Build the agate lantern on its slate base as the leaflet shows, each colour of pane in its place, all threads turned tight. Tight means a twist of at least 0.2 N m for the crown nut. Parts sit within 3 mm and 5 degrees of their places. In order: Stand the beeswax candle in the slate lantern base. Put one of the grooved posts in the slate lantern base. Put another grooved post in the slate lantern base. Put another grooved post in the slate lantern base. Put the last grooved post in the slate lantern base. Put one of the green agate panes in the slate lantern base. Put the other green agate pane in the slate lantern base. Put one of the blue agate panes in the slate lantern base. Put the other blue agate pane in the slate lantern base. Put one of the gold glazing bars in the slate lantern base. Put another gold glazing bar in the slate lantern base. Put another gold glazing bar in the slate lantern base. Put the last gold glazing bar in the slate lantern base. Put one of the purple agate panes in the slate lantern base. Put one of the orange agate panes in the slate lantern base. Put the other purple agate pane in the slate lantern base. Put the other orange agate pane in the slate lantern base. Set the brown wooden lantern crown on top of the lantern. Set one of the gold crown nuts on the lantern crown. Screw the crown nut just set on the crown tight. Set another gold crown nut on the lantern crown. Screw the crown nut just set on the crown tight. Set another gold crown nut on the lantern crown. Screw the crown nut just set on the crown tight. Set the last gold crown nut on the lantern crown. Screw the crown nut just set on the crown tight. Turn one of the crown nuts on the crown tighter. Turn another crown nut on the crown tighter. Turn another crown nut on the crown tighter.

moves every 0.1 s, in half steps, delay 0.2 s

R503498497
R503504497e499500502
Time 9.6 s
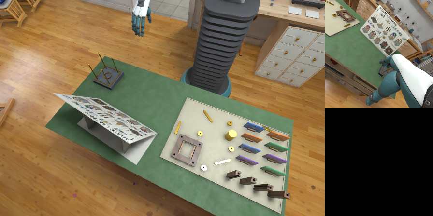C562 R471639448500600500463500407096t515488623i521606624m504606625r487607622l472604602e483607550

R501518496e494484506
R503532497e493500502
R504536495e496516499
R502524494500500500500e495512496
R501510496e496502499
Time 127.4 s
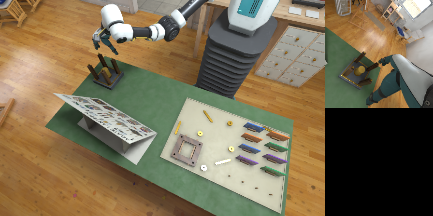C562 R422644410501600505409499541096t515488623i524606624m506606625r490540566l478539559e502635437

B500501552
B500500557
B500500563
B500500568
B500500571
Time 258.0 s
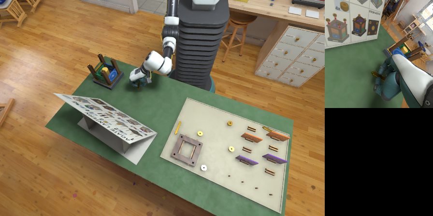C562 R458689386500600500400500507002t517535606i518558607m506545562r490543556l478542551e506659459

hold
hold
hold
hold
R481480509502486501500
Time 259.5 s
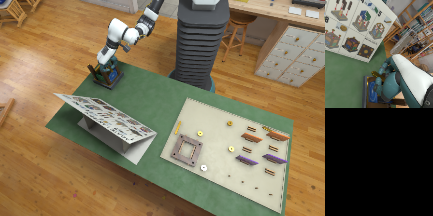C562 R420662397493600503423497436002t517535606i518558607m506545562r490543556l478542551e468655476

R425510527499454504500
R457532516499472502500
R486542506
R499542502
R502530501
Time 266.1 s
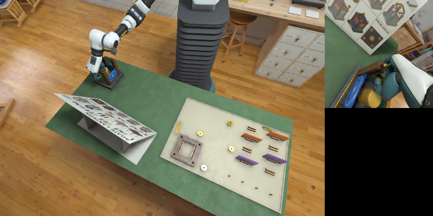C562 R401685403495599510453506412002t518534606i520557608m506545562r490543556l478542551e453648489

R504504501
R504508501
R502508501
hold
R504496501
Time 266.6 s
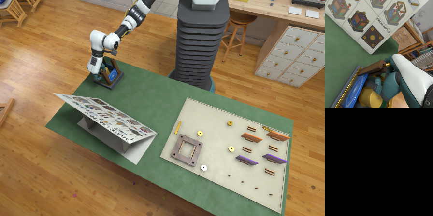C562 R401687403495599510453506412002t518534606i520557608m506545562r490543556l478542551e454648489

hold
hold
hold
hold
hold
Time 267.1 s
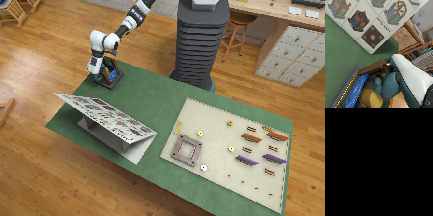C562 R401687403495599510453506412002t518534606i520557608m506545562r490543556l478542551e454649489

Rt501507497i500494496
Rt501503499i500497499
Rt500499500i500501500
R501496502t500497500i500503500
Rt500496500i500504500
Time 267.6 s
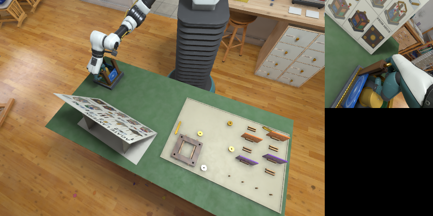C562 R401687403495599510453506412002t518534606i519557608m506545562r490543556l478542551e454649489

hold
R502494501t500499500i500502500m500499503r500499502l500499501
R502468501t500501500m500499506r500498506l501498505
R503434503i499501500m500500507r500499505l500499503
R501398502m500500506r500499503l501498505
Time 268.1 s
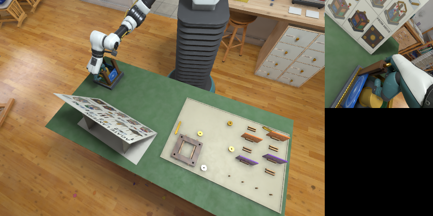C562 R401686403495599510453506412008t518530606i519561608m506544564r490542557l478542551e454649489

R501376502m500500506r500500502l500500503
R502366501r500500502l500500502
R504366501500500500500m500500502r500500502l500500502
R503386503m500500501r500500502
R501416502m500500501r500500502
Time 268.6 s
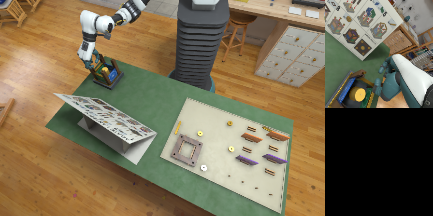C562 R401658403495599509452506412007t518531606i518562608m506544573r490541562l478540557e448640487

R502450501r500500502l500500501
Rr500500502
Rl500499501
R503496503
Rl501499501
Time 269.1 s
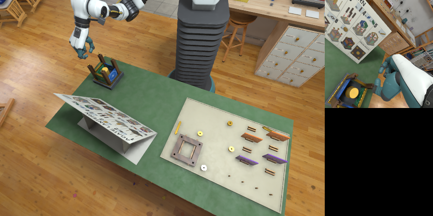C562 R401643403495599510452506412007t518531606i518562608m506544574r490541565l478540559e446633481

Rl501500500
B504501505
B512502514
B522503525
B531505535
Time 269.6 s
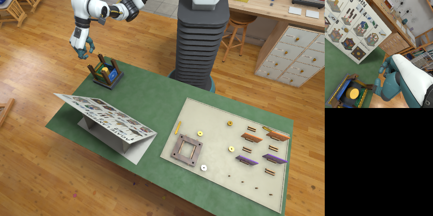C562 R402643401495599509453506412007t518531606i518562608m506544574r490541566l479539560e446633480

B537507542
B542508548
B543508551
B542508550
B539507546
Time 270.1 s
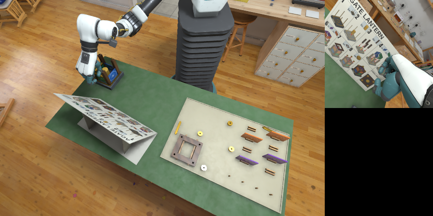C562 R422643359493599509467506406007t518531606i518562608m506544574r490541566l479539560e453633448

B533506538
B525505530
R500494508 B516503519
B507501508
hold
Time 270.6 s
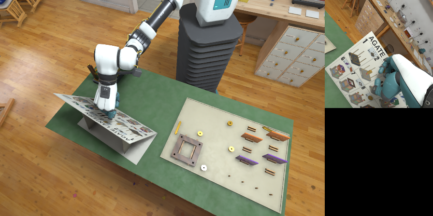C562 R448643322492599508481506402007t518531606i518562608m506544574r490541566l479539560e465633413

hold
hold
hold
hold
hold
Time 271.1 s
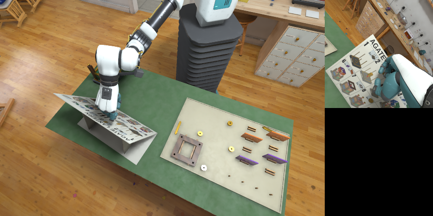C562 R448643322492599507482506402007t518531606i518562608m506544574r490541566l479539560e467633410

hold
hold
R527510506498486499500t499499500i499501500
R558528509499468498500
R584542513499452498500i500501500
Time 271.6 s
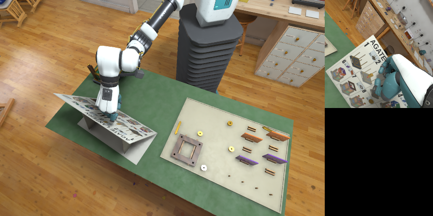C562 R449643321492599507483506402007t518531606i518562608m506544574r490541566l479539560e467633410

R600548516497442495500
R608554516497438495500
R608556516498436493500
R610560515498436493500
R609564515500436494500
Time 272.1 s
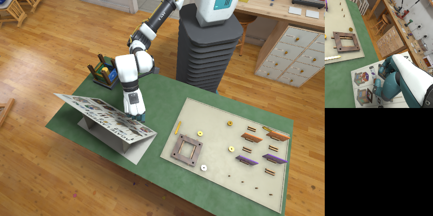C562 R473657324493600502531504405008t517530606i518563608m506544574r490541566l479539560e465639418

R609572515500438494500
R605576513500440494500
R598584514502442494500
R590588513502448494500
R568586510501460496500
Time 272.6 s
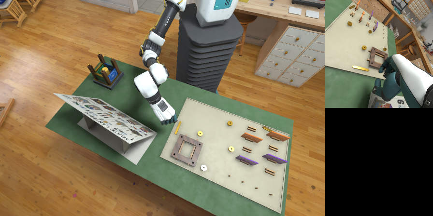C562 R501676328498600499578501437008t517530606i518563608m506544574r490541566l479539560e478652417

R546580508501472498500
R524560505500486500500
R508536502
R501514502
R501502502
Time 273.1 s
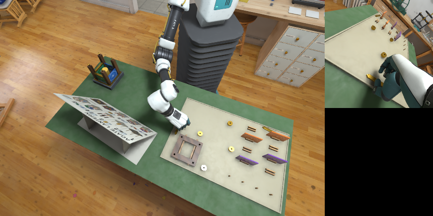C562 R514697330500600500592500460008t517530606i518563608m506544574r490541566l479539560e494660415

hold
hold
R502508501
R500520500500502500500
R500524500
R502520501
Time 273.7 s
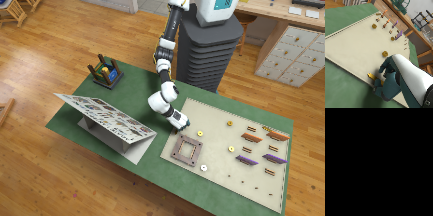C562 R514699330500600500592500460008t517530606i518563608m506544574r490541566l479539560e495661415

R501510502
R501502502
hold
hold
hold
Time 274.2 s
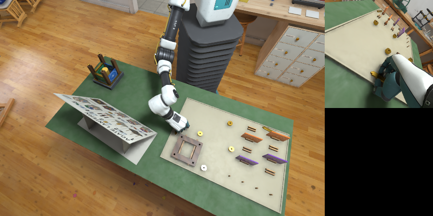C562 R514704329500600500591500459008t517530606i518563608m506544574r490541566l479539560e496661415

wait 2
R501498502
R501502502
R501506502
R501496502
hold
R502496501t501500501
hold
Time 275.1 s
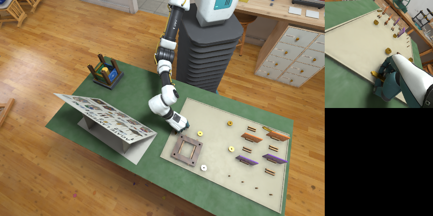C562 R514705330500600500591500459008t517531606i518563608m506544574r490541566l479539560e496661415

hold
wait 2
R506498500
R511498497
R514498496
R513498498
